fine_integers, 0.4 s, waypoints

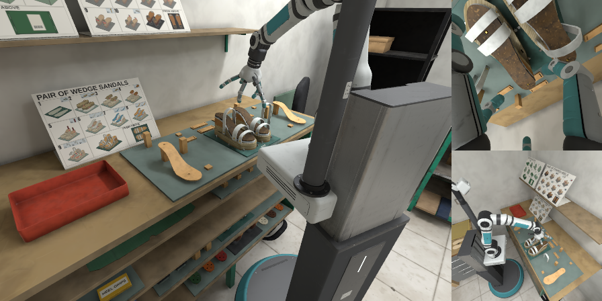R 561 64 202, 25 10 -96, 90 35 27, 158, tips 0 -119 127, 49 -16 147, 69 95 129, -69 95 129, -48 -16 147. Base. Camera -402 577 543, 79 -35 -51, -39 -92 2
56065,6402,20228,16826,24492,3338,15810,0,-11891,12668,4876,-1559,14660,6873,9485,12936,-6873,9485,12935,-4842,-1568,14663,0,0,0

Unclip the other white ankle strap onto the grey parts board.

53594,15049,19365,16778,24541,3449,15810,0,-11898,12656,4889,-1553,14653,6896,9511,12876,-6896,9511,12876,-4848,-1578,14655,1,3,1
